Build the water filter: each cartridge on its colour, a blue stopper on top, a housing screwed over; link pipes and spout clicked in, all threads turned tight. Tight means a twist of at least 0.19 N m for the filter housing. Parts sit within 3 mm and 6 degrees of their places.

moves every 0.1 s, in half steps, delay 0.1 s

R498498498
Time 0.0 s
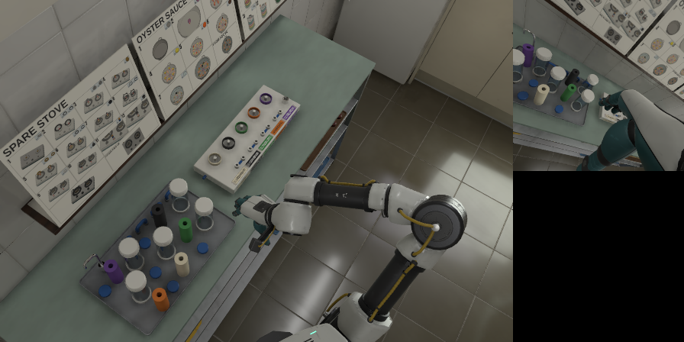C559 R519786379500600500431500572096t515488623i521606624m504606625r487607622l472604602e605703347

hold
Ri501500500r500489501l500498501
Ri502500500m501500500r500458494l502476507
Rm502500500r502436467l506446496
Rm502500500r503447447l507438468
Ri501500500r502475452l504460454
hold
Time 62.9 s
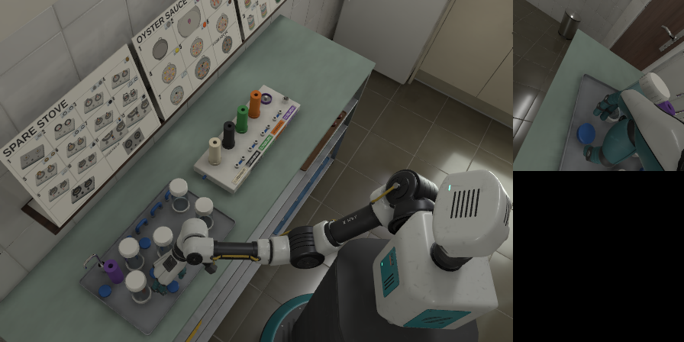C559 R463856361500600499424499435051t515514624i524580626m506580625r490540566l478539560e558801371

R502526498t501509499i499496499m500496499r500500499l501500498
R502532498t500503500i500498500m500499500r499500500l501500500
R502526500t501509499i500495500m500495500r500500499l501501498
R502518500t500497500i500500501m500500501r500500501l500500501
R502514498
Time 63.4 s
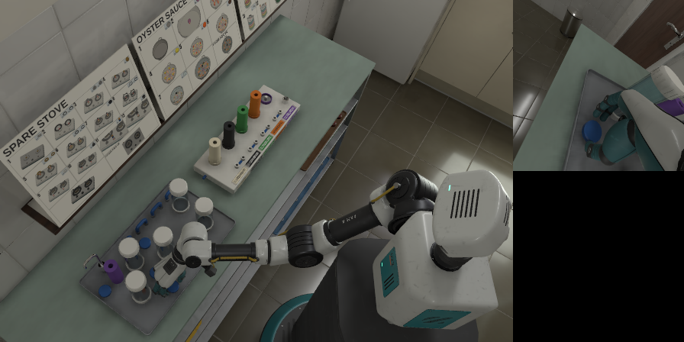C559 R463863361500600500425500434040t515521624i524575625m506576625r490540565l479539559e557801371

R502506498m500501500
Ri500501499
hold
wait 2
Rt500510500i500490500m500490500
Rt500504500i500499500m500498500r500500499l500500499
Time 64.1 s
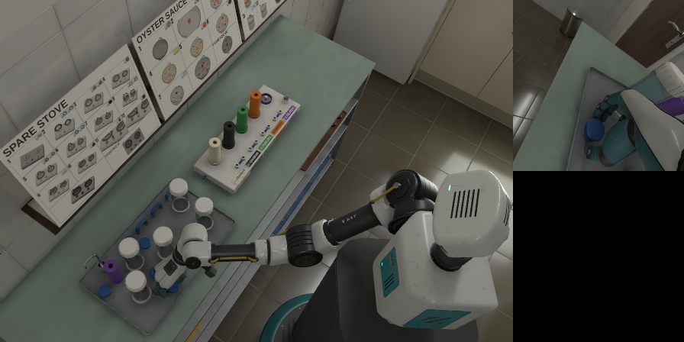C559 R463864361500600500425500434045t515517624i524577625m506577625r490540566l479539560e556800371

Rt500504500i500497500m500497500r499500500l501500500
Rt500498500i500496500m500499500
Ri500496500m500499500
Ri500496500
Rt500503500i500501500m500499500r501500500
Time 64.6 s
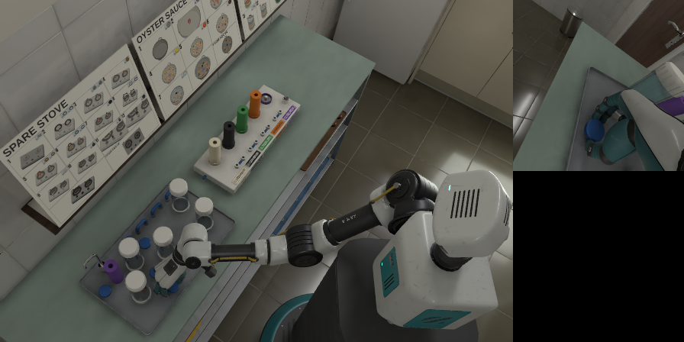C559 R463864361500600500425500434035t515520624i524570625m506571625r489540566l479539560e557800371

Rt500507499i500499499m500497499r501500498l500500498
R502488498t500505500m500498500r500500497l500500497
R502472500i500497500m500498500r500500497
R505446503r500500497l500501498
R508416509t501505499m500497499l500501498
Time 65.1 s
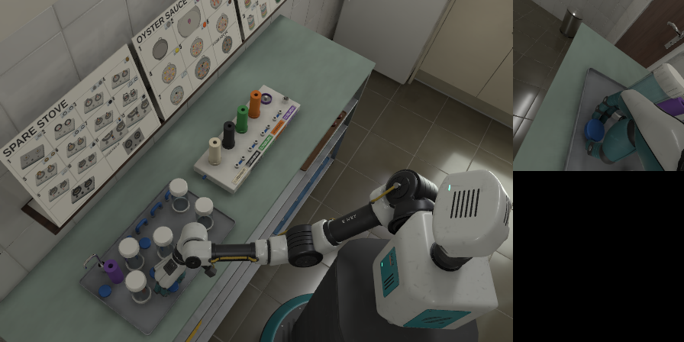C559 R463862361500600500425500434034t515522624i524570625m506571625r490540563l479539557e557801371

R510396521500502500500t501506499r500501497l501501498
R512388534500504500500t501507499i499497499m500497499l501501498
R519396552502506498500t501507499i499496499r500500497l500501498
R523402565502508498500t501508499m500496499r500501497l500500498
R527416576500508498500t501509498i499495499m500495499l500500498
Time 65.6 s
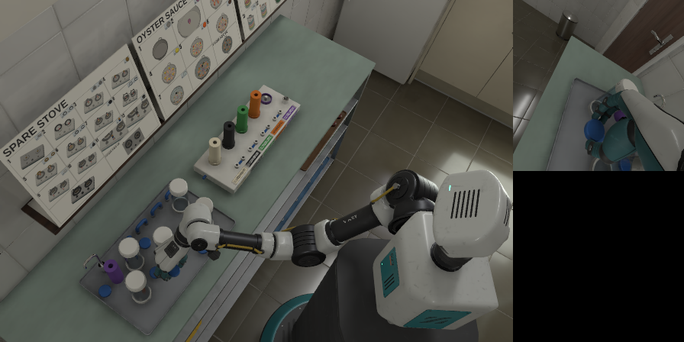C559 R465839368499600501423500436033t515522624i524570625m506570625r490541560l479541554e559803373

R531428588500510498500r500501498l500501498
R535442598500510498500
R536456603500510500500r499501498
R537470607500508500500
R537478609500508500500
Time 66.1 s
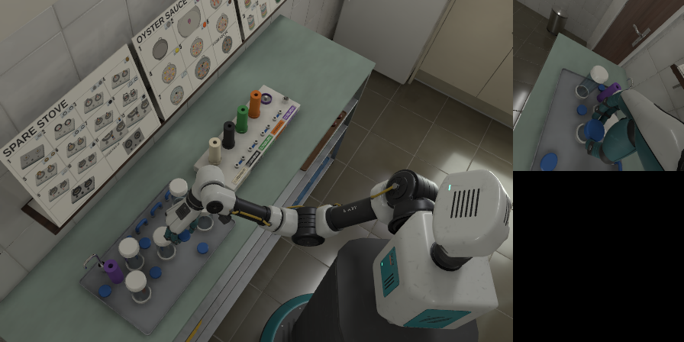C559 R472823390500600501418500443032t515523624i523570625m507570625r490542557l478542552e562805390

R537488609500508498500
R537496609500508498500
R537500611500508500500
R537500611500510500500
R539500611500514500500
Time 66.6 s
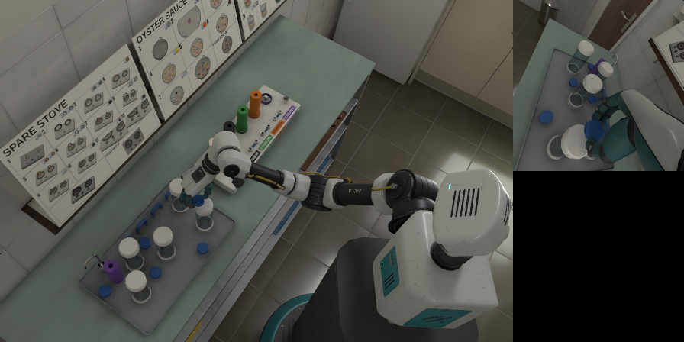C559 R481821418500600500414501448032t515523624i523570625m507569625r490542556l478542551e572803417

R539500609500516500500
R541502609500518500500
R541500607500520500500
R543498608500526500500
R545496608502528502500t500509498i500495499r500501500l500500499
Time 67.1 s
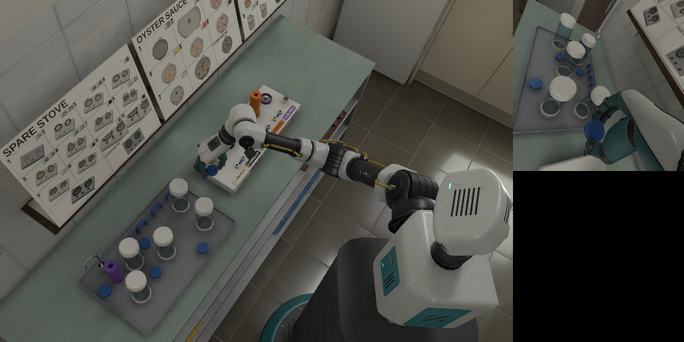C559 R491822446501600500408501461032t515523624i523570625m507569625r490542556l478542551e587793439

R547496608502532502500
R547496608500534500500
R546494604500536500500
R544492602500538500500
R545492600502540500500
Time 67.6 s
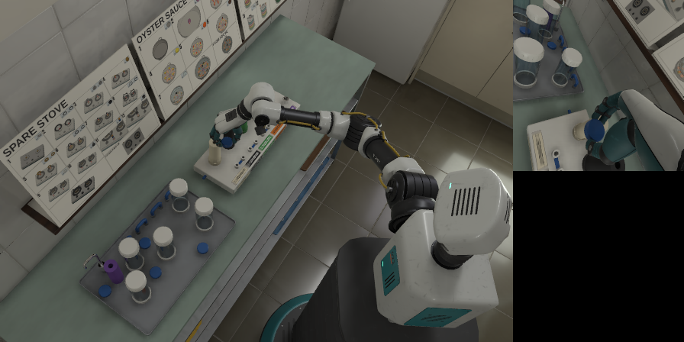C559 R502822473500600500401500488032t515523624i524569625m507570625r490543556l478542551e602777454

R545492600502540500500
R548492601502538500500
R548492603500538500500
R548494605500534500500
R548494605500532500500
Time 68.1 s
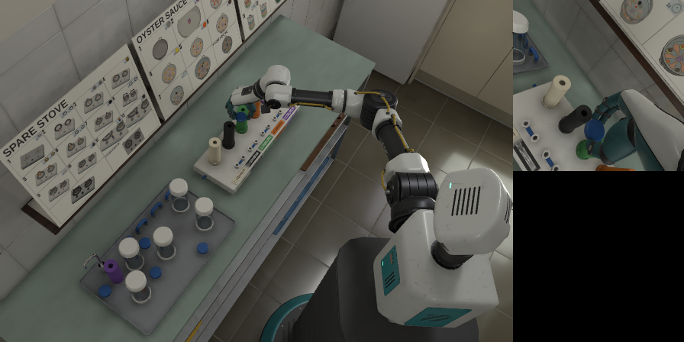C559 R513821499500600500402500521032t515523624i524569625m507570625r490543556l478542551e609761461

R546496604502524500500
R543500596502516500500
R538506579502508500500
R528512554
R515512530
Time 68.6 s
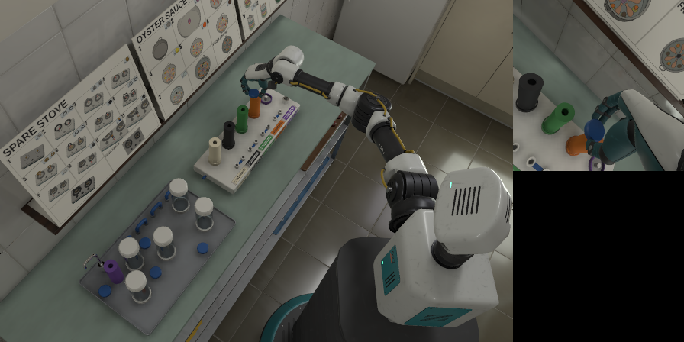C559 R524821525500600500408500539032t515523624i524569625m507570625r490543556l478542551e603765460

R505506507
hold
hold
R505496495500502500500
R503496495
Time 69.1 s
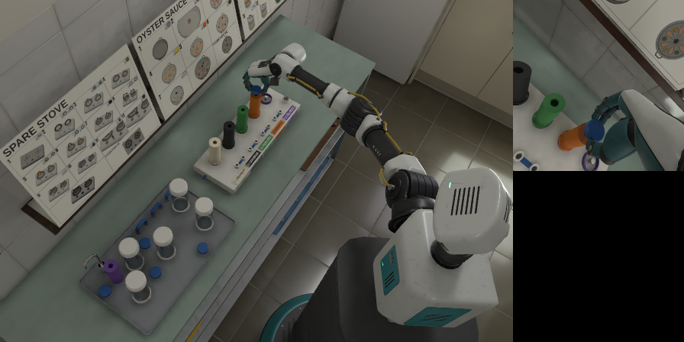C559 R525824530500600500408500539032t515523624i524569625m507570625r490543556l478542551e597768458

hold
hold
hold
hold
R505494493
R504494489
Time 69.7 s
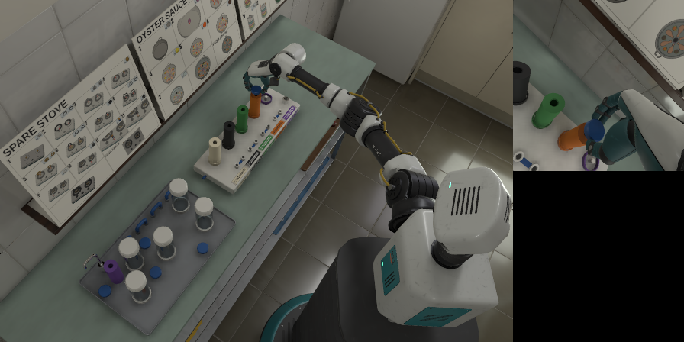C559 R525824530500600500408500540032t515523624i524569625m507570625r490543556l478542551e597768458

hold
Rt502509499
hold
hold
R503504495
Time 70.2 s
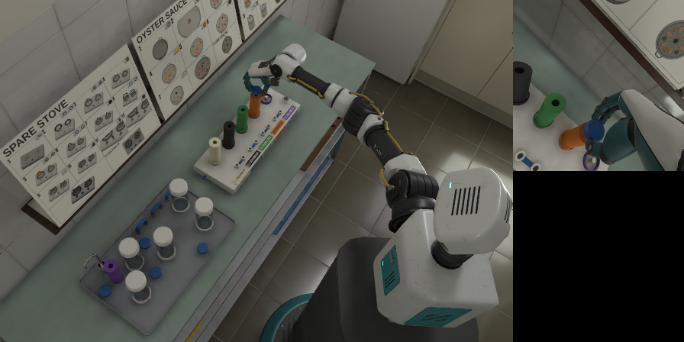C559 R525824529500600500408500540032t515522624i524569625m507569625r490543556l478542551e599767458

R503512495
R503518495
R503514495
R503510493
R503506493
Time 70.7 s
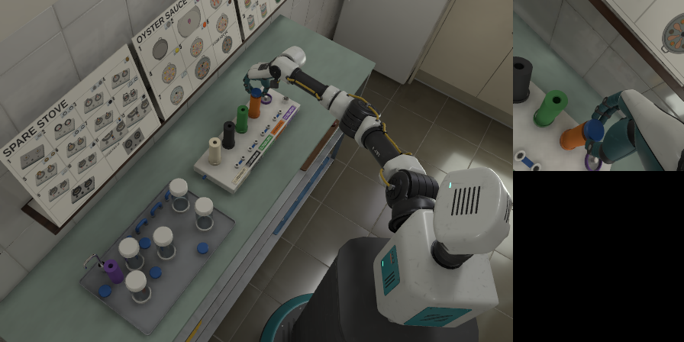C559 R526827529500600500408500540032t516522625i524569625m507569625r490543556l478542551e596769457

R503502493
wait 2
Rt500504499i500498499m500498499
Rt500499500i500499500m500499500
Rt500498500i500502500m500502500
Rt500496500i500505500m500505500
Rt500490500i500511500m500512500r500499502l500499501
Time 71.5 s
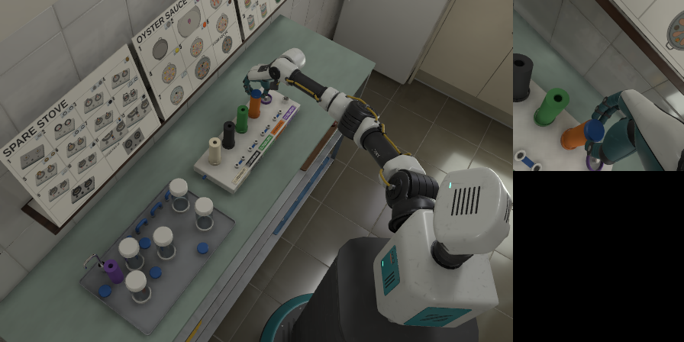C559 R526829529500600500408500540034t516521625i524570625m507570625r490543556l478542551e596770457

Rt500485500i500516500m500517500r500500504l501498505
Rt500488500m500513500r500499504l501499504
Rr500497504l501498504
Rr500498504l501499504
Rr500499504l500499504
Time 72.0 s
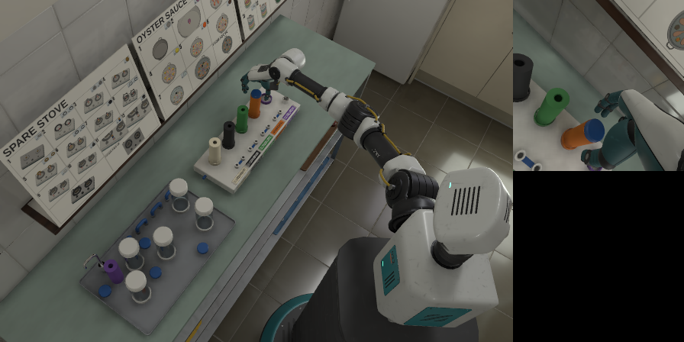C559 R526829529500600500408500540066t515506625i524587625m507587625r490542560l478540555e596770457

R503488491500498500500r500500504
R500474486500496500500r500500502l500500502
R490464467500490500500r500500502
R477464439500482500500r500500501
R465472413500474500500
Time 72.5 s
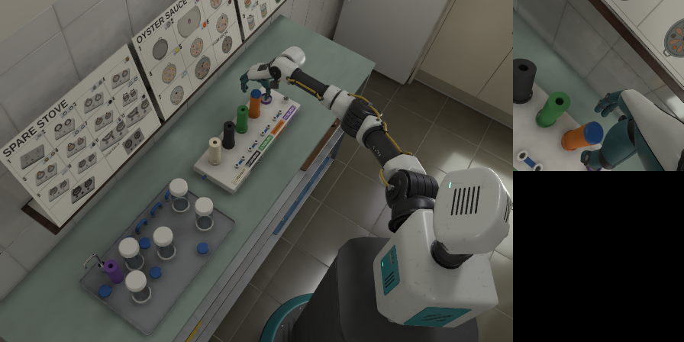C559 R524825527500600500407500537067t515506625i524587625m507587625r490540565l478539559e599768458

R456480396500474500500
R453488390500474502500
R452492386500476502500
R453494388498476500500
R451494389498476500500
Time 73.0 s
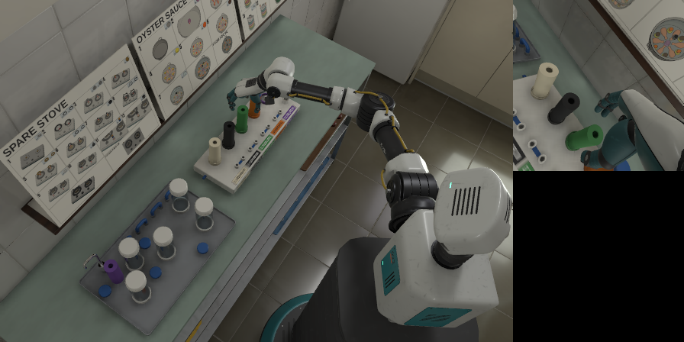C559 R514822503500600501401500516067t515506625i524587625m507587625r490540566l478539559e607763460

R449494389498476500500
R449494389500476500500
R449496389500474500500
R449496389500470500500
R447496389500470500500
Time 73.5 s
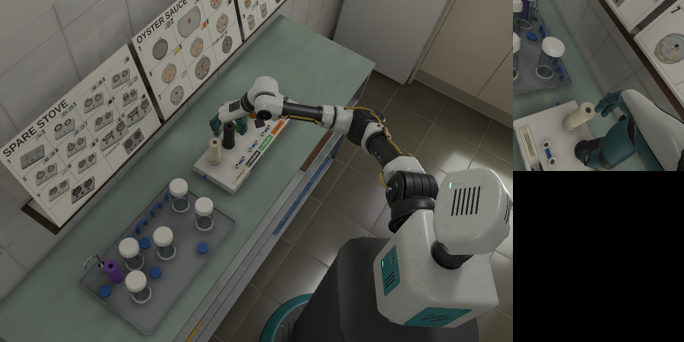C559 R501821477500600500400500495067t515506625i524587625m507587625r490540566l478539559e601777454

R447496393500470500500
R447498391500466500500
R447498391500464500500
R445496394500464500500
R445496394500464500500
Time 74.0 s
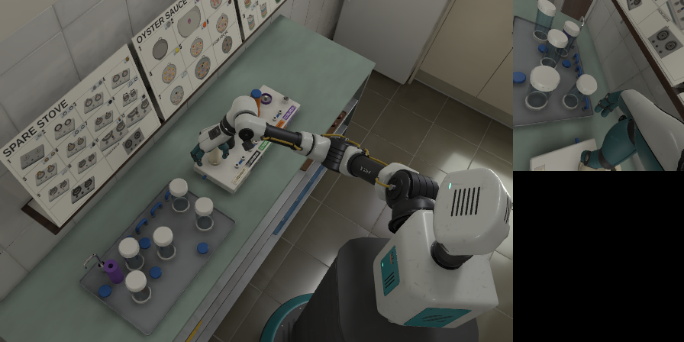C559 R488821450500600501405500467067t515506625i524587625m507587625r490540566l478539559e584793438

R445496394500464500500
R445498392500464500500
R445498394500466500500
R445498392500470500500
R447498393500474500500
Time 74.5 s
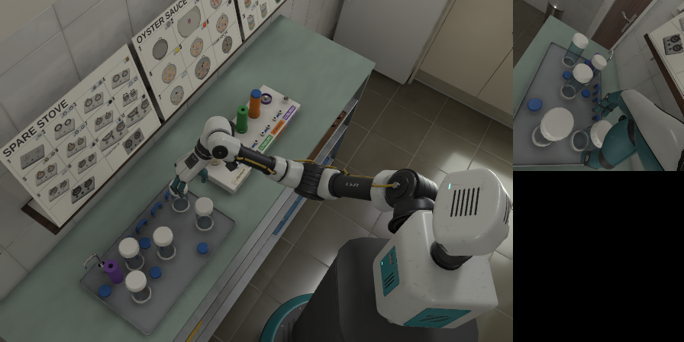C559 R473821424500600500420501440067t515506625i524587625m507587625r490540566l478539559e563796417

R447498393500480502500
R450498397500486502500
R450500397
R457502414
R471506438
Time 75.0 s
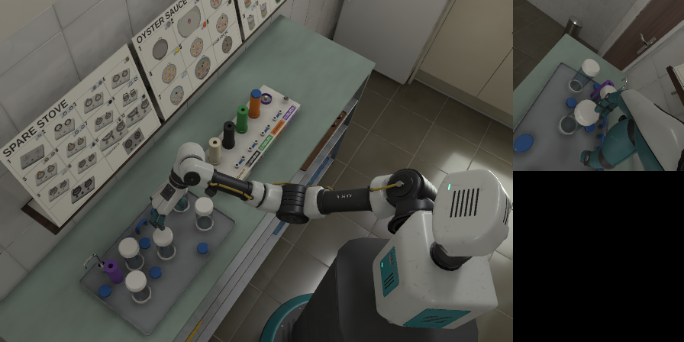C559 R460822398500600500430500428067t515506625i524587625m507587625r490540566l478539559e549791397

R484506466
R495504485
hold
hold
hold
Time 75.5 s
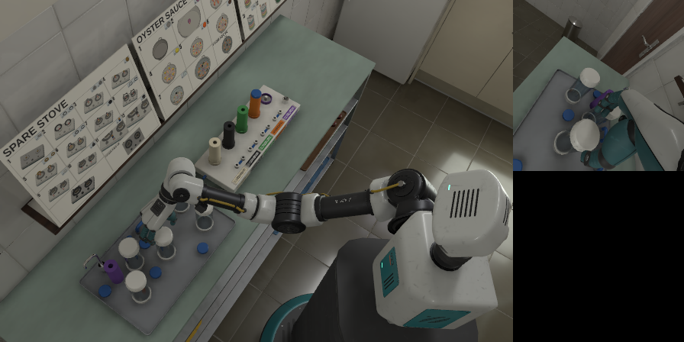C559 R455824389500600500430500429067t515506625i524587625m507587625r490540566l478539559e546789390

hold
R502496500
R502496502
hold
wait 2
R502514498
